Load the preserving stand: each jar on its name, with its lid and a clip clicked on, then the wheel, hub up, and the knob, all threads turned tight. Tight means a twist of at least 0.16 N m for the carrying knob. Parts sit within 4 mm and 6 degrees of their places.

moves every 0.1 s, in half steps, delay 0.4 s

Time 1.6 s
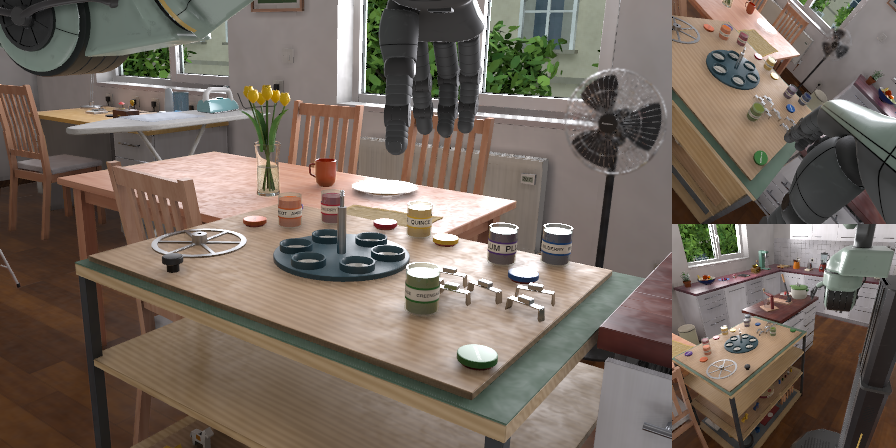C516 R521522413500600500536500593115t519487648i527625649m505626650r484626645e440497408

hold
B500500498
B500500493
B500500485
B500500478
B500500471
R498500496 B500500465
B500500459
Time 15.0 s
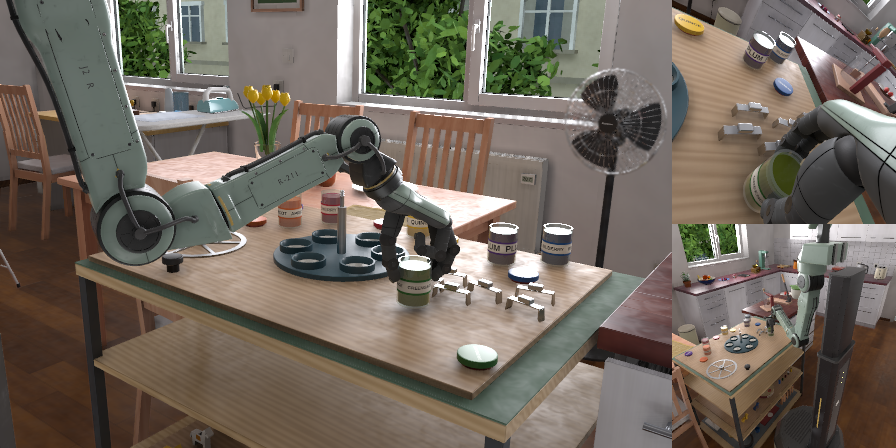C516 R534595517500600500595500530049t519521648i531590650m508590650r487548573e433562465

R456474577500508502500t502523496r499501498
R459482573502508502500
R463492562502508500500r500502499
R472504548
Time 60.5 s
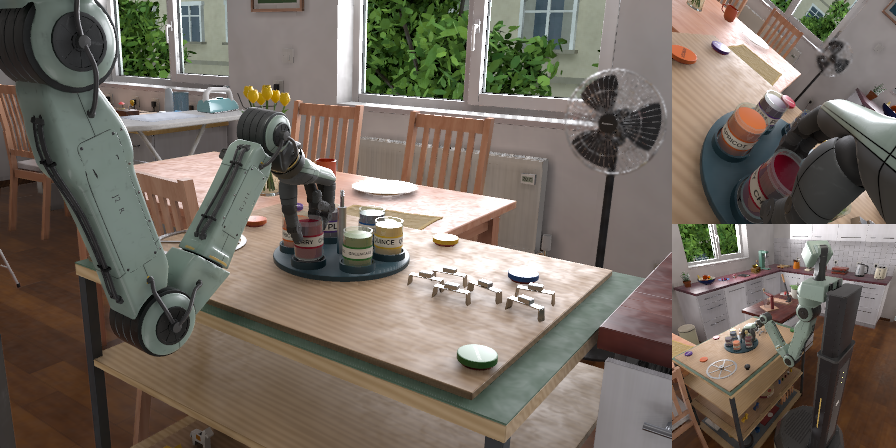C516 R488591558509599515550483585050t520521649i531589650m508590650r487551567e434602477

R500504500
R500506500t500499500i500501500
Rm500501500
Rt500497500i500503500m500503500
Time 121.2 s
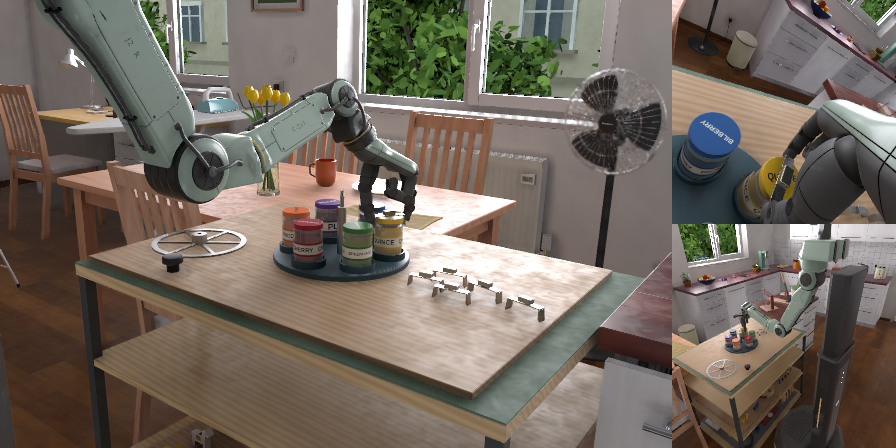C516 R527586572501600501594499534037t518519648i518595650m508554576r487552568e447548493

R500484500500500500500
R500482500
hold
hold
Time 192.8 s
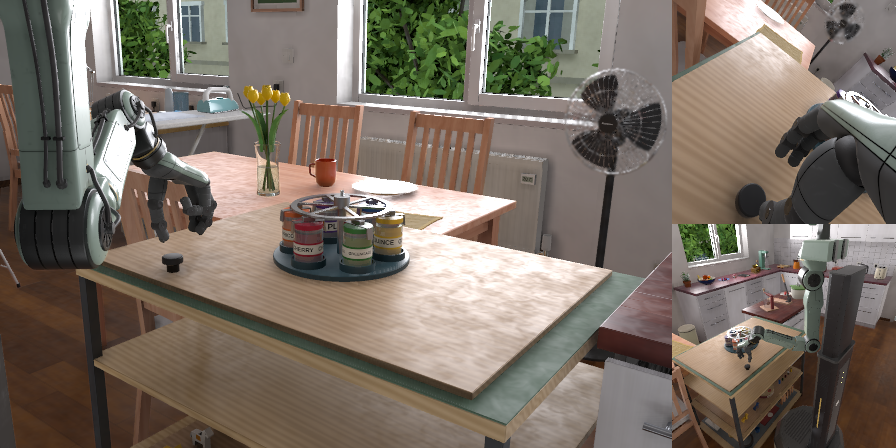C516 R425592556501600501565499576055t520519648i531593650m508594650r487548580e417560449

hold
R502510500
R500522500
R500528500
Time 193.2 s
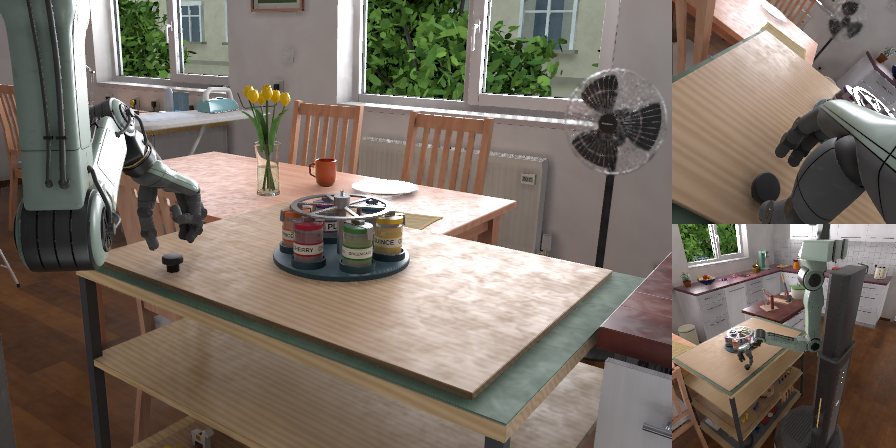C516 R422594555500600500565500576055t520519648i531593650m508594650r487548580e418560447

R500530500t500502500i499498500m500499500
R500526500t500505500i499495500m500495500
R500520500
R500514500t500504500i500495500m500495500
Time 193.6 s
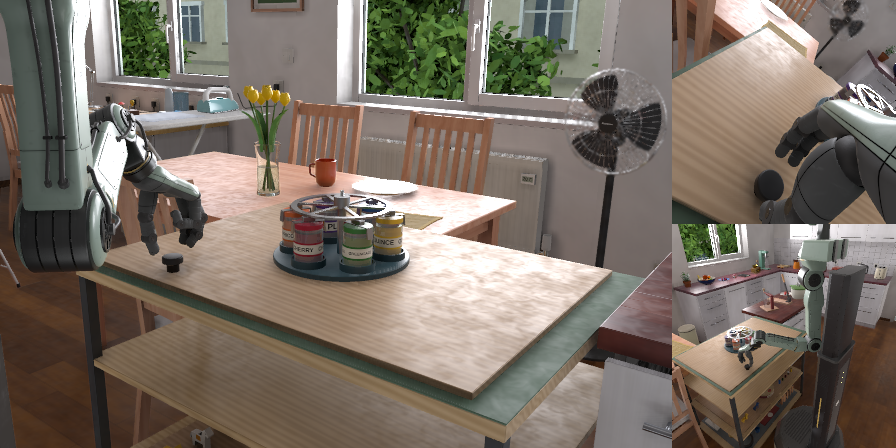C516 R422598555500600500565500576055t520519648i531593650m508594650r487548580e418560446

R500508500t500503500i500496500m500495500
Rt500503500i500496500
R500500500t499503500i500496500m500495500
Rt499503500i500496500m500496500
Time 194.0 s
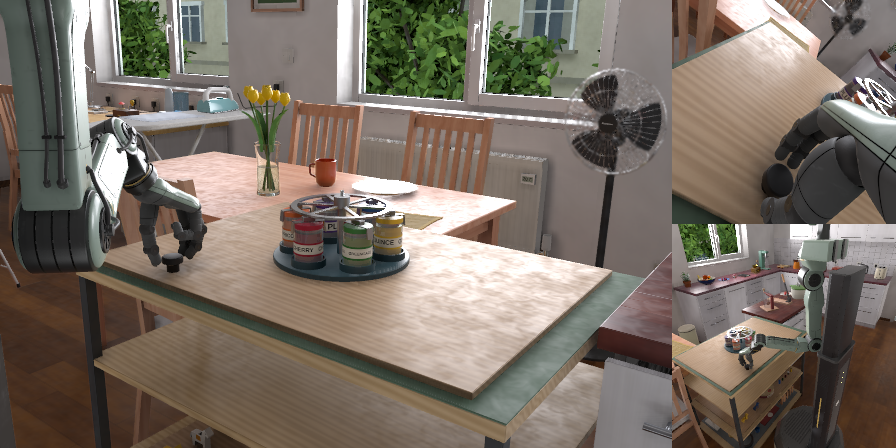C516 R422603555500600500565500576047t520523648i530589650m508589650r487548580e418559445

Rt500504500i500496500m500496500
Rt500504500i500496500m500495500
Rt500500501i500496500m500499500
Rt500501500i501500500
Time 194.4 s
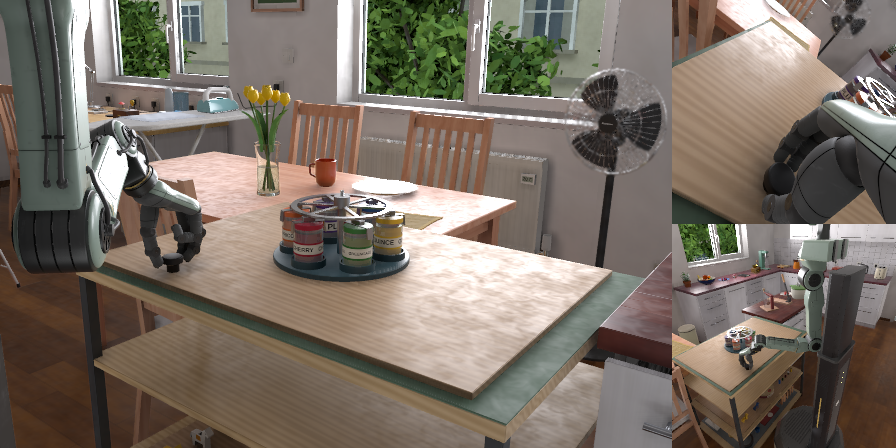C516 R422604555500600500565500576039t520526648i530584650m508584650r487548580e418559445

Rt501511498i500497499m500496498r500500498
R502498500t502521495i499493498m500492497r500500496
R510482503500496500500t502518495
R524464506500490500500t501518496i499490498m500490497r500500496
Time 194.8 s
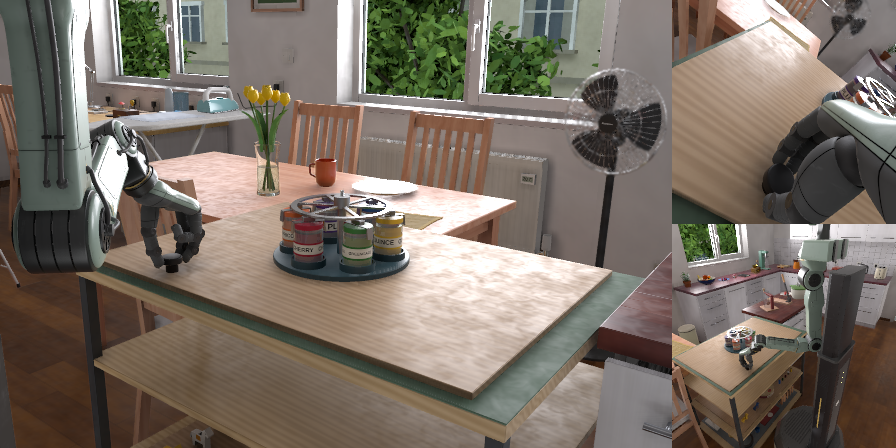C516 R422604555500600500565500576035t519527649i530580650m508581650r487548580e418559445

R547452511500482500500t501518496r500500497
R569446519500476500500t501519495i499489497m500489496r500500497
R577446522500472500500t502523494i498489497m499489496r500501497
R579452520500472498500t502525493i498488497m499488496r500501497
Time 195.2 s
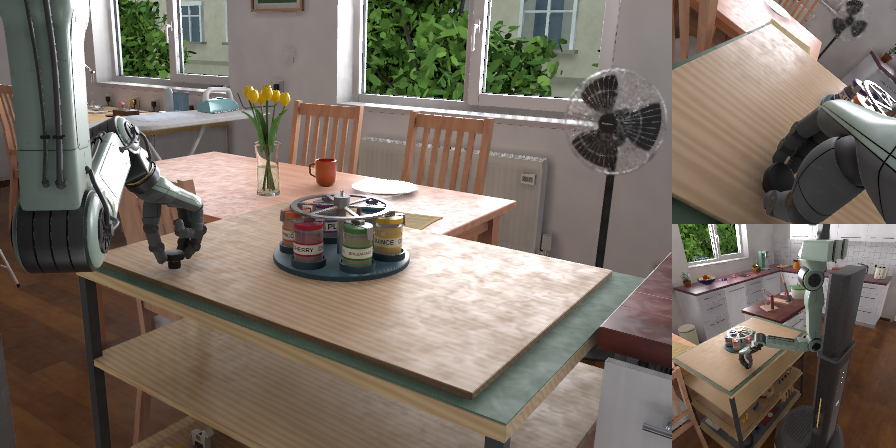C516 R423601556500600500563500577031t520530648i531581650m508581649r487549576e418559445

R581456520500472498500r500501497
R583458520500470498500r500501497
R587458522500468498500i498488496r500501497
R590458525500468498500
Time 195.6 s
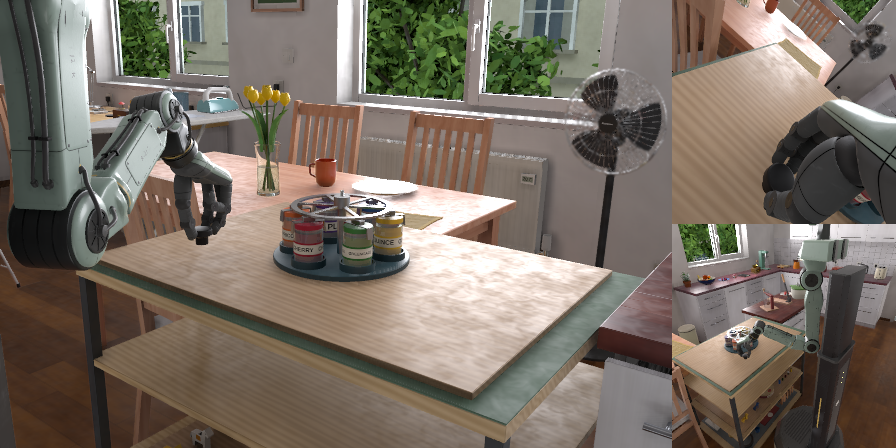C516 R438589559499600500547500588031t519530648i531579650m508580649r487549572e415560449

R592458525500468498500r500502499
R592456525498466500500
R593456523498466500500
R595456523500466500500
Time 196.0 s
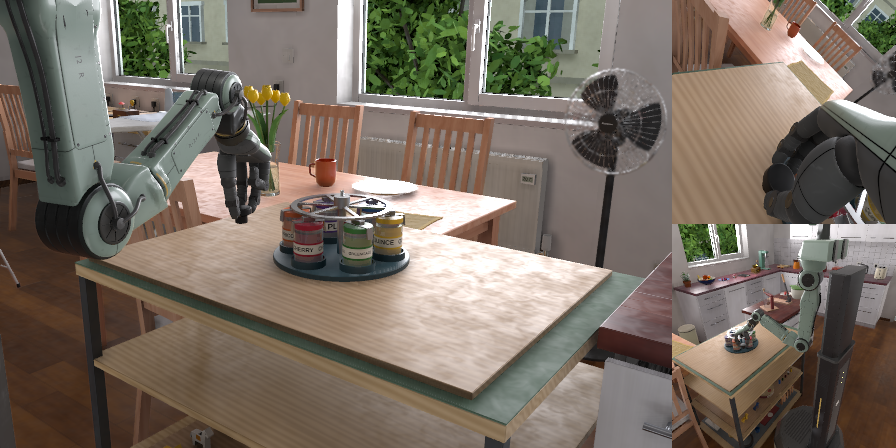C516 R457580564500600500525500597030t519530648i531579650m508580650r487550568e419560462

R592460525500466500500
R592464525500468498500
R585472522500470498500
R573484519500474500500
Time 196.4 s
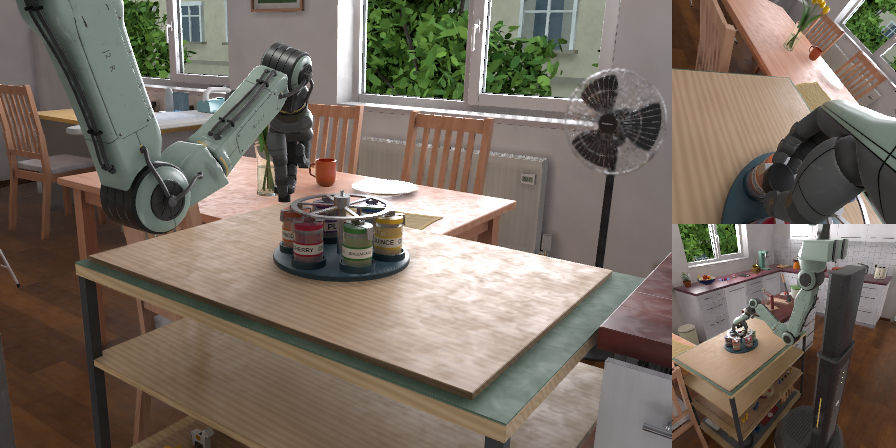C516 R478570570500600500499500600030t519530648i531579650m508580650r487552568e434556480

R551496514500482500500
R530508506500490498500
R512512501500496498500
hold
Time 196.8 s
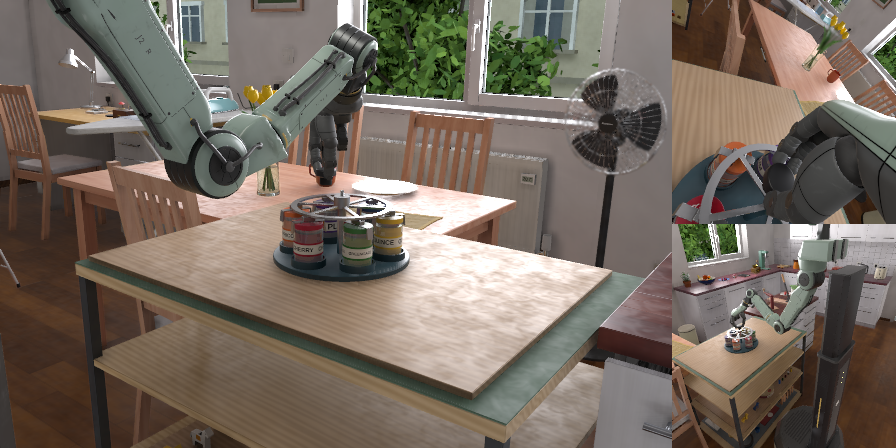C516 R498563575500600500474500597030t519530648i531579650m508580650r487552568e453546493

R500500502
R500500502502500500500
hold
hold
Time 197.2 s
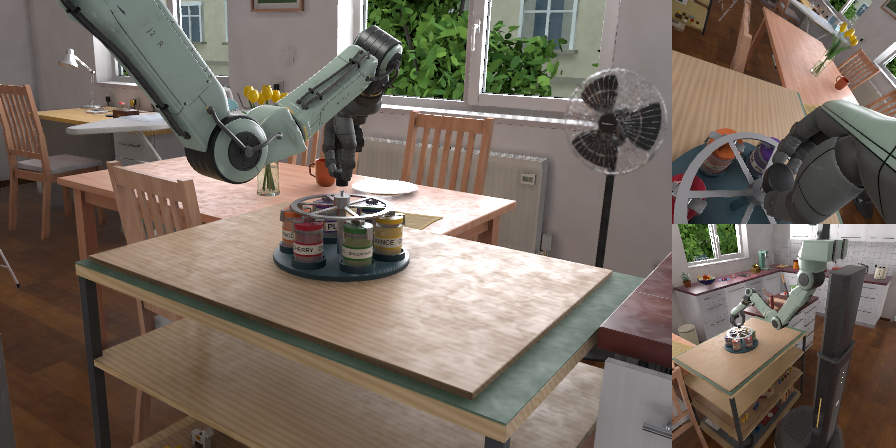C516 R504565576500600499467501594030t519530648i531579650m508580650r487552568e460541497

R500506500
R500512500
R500512500
R500512500
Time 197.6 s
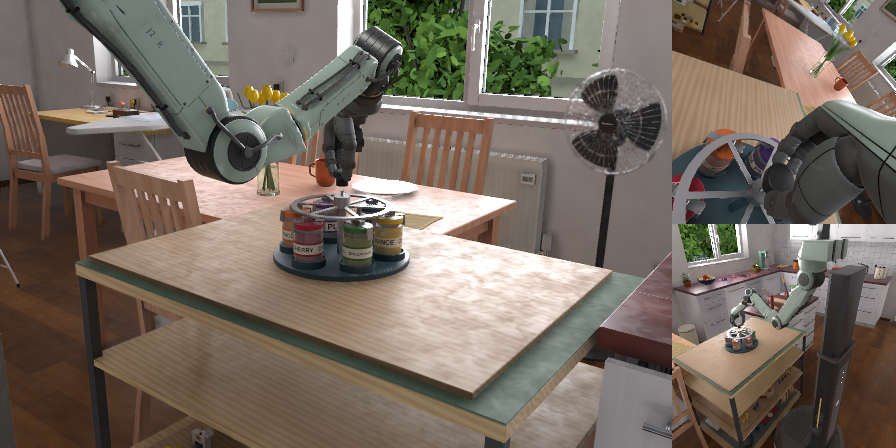C516 R504565577500600500467500594030t519530648i531579650m508580650r487552568e460541496

R500514500
R500514500
R500510500
hold
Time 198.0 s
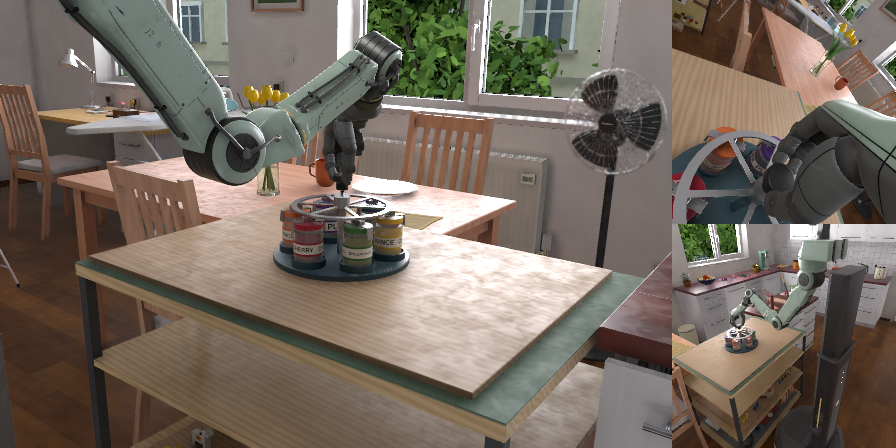C516 R504567577500600500467500595030t519530648i531579650m508580650r487552568e460542496

hold
R500502502498530500500t501513497i499494498m500494498
R498502502498562500500t500501500i500500501m500499500
R498502500500574500500t499500500i500501500m500501500
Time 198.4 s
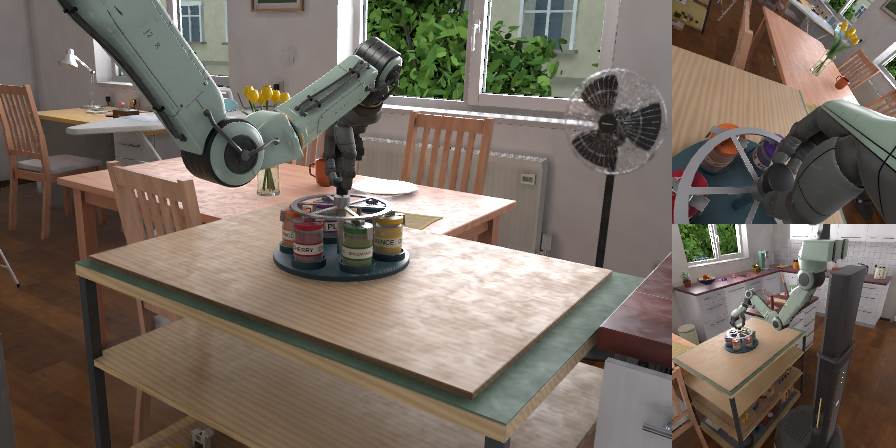C516 R504569577500600500467500594030t519530648i531579650m508580650r487552568e459542495

R498504500502574500500t500501500i499500500m500499500
R500504500500574500500i500499500m500499500
R500502500500576500500t502502500i500499500
R500502500500576498500
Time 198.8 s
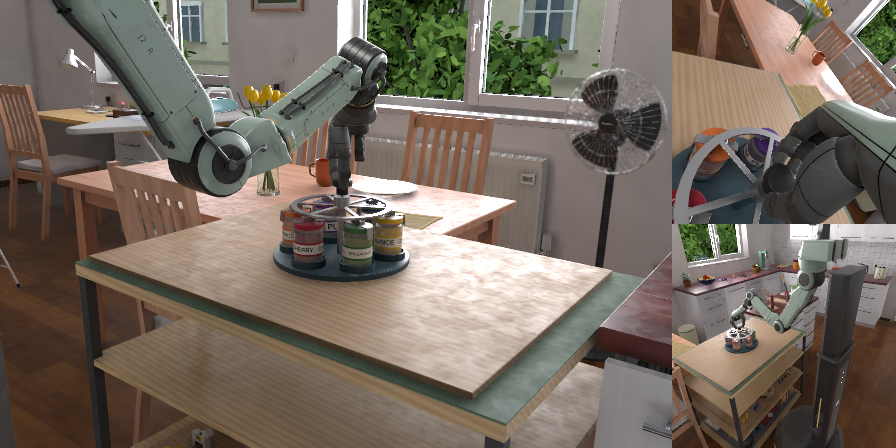C516 R504569577500600499497501600033t519528649i531580650m508580650r487552568e455545493

R498502500500574498500t502503499m500498499
R500502500498574500500m500497499
R500502498498576500500t502503499i500499499
R500500498498576498500t501503500i500499500m501498500r500496512
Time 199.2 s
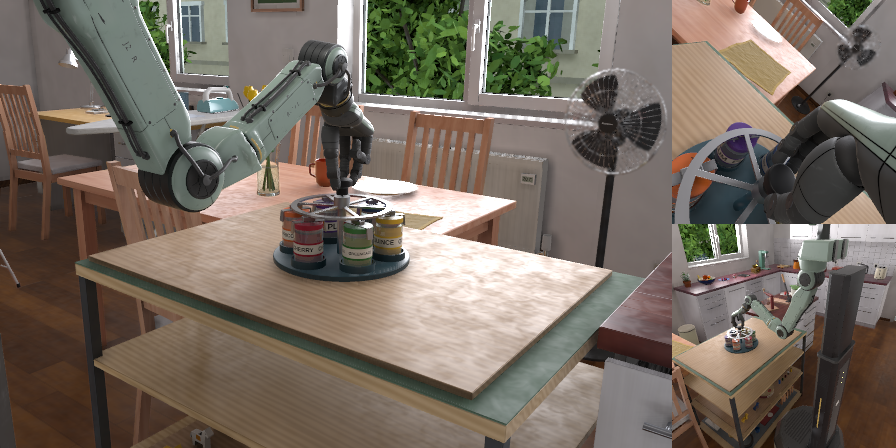C516 R504570577499600500551500586034t518527649i531580650m508581650r487552568e445550489

R498500500498576498500t500508499i499496499m500496499r500496510
R498500500500576500500t500516497i499492499m500493498r500498505
R498500500500574500500t501521495i498489497m499489496r500500497
R498500500498574500500t501517496i499491498m500491497
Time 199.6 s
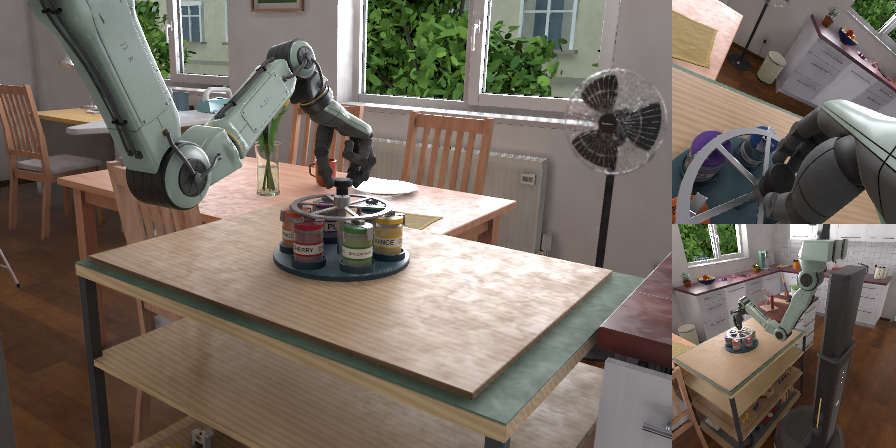C516 R504570577500600500590500544033t520528648i531580650m508582650r487552568e439551493

R498500498498570500500t501511498i499494499m500494498r500500498
R498500498498550500500t500503500i500498500m500498500r500500501
Rt500499500i500501500m500501500r500500503
R498500498500476502500
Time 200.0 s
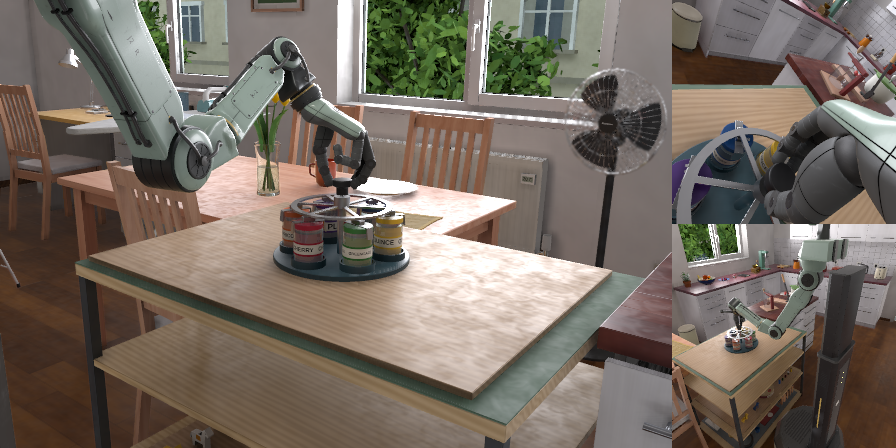C516 R504570577500600501599500489031t519531648i531580650m508582650r487549574e439546502

R498502498500436502500t500499500i500501500m500501500r500500501
R498500498500420500500t500499500i500501500m500501500
R500500500500420500500t500497500i500502500m500503500
R500502502500420500500t500496500i499504500m500505500
